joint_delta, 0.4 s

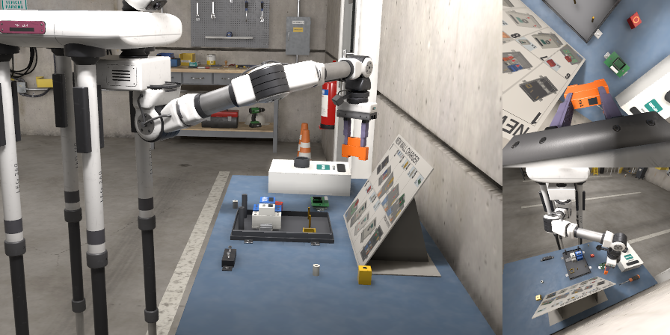R joints 15 111 -92 78 -69 91 -4, 770 253 233, 1 1 -100, -92 40 0, 44. Torso joints 644. Base. Camera 930 -1508 584, -26 94 -24, 96 27 1

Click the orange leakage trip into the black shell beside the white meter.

R631493564668498500875488 B500500500
